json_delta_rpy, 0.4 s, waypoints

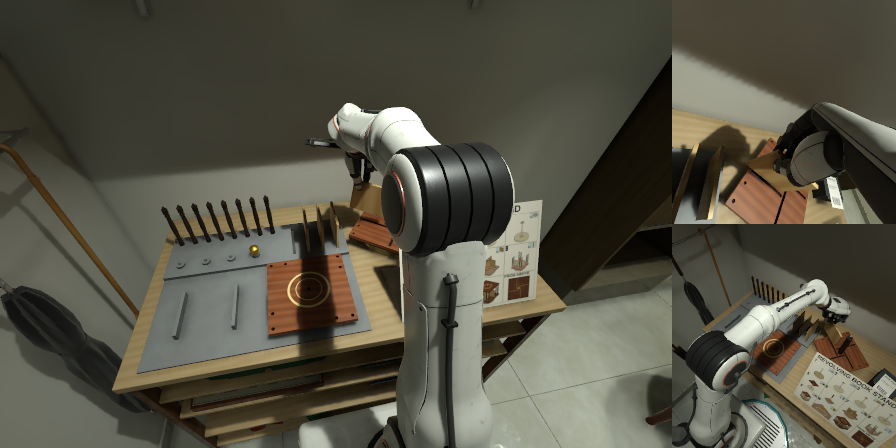R 756 -84 1050, 3 -11 -99, 87 -48 8, 1, tips 22 56 176, 33 79 178, 7 78 178, -14 61 79, -31 59 72. Base. Camera 24 140 1568, 72 -14 -67, -19 -98 0

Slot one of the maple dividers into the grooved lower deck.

{"arm": {"position": {"x": -2.5, "y": -24.5, "z": -27.2}, "rotation": {"roll": -1.1, "pitch": -0.2, "yaw": -8.8}, "grip": 0.00, "thumb": {"thumb_x": 2.1, "thumb_y": 38.0, "thumb_z": -17.0}, "index": {"index_x": -3.5, "index_y": -18.0, "index_z": -7.5}, "middle": {"middle_x": -0.1, "middle_y": -18.3, "middle_z": -10.1}, "ring": {"ring_x": -0.2, "ring_y": 0.3, "ring_z": -0.5}, "little": {"little_x": 0.7, "little_y": -0.4, "little_z": 0.5}}, "base": {"forward": -0.2, "left": 0.0, "turn_left": 0.0}}
